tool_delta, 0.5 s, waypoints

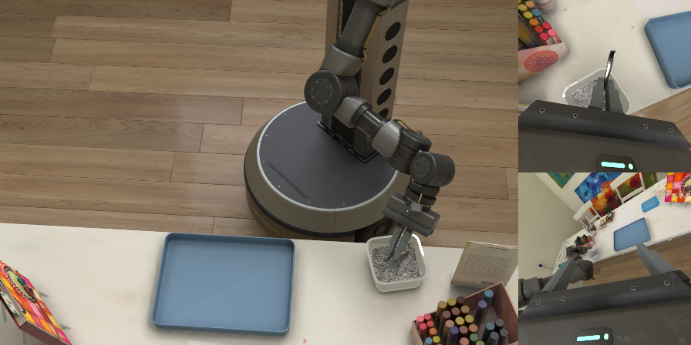R -175 1249 1498, 24 40 -88, -91 40 -7, 110. L 258 1643 1014, -37 76 -53, -82 0 57, 6. Camera 1754, -2 80 60, 100 3 0

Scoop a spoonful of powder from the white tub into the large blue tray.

R500500500 L507500508500483501494
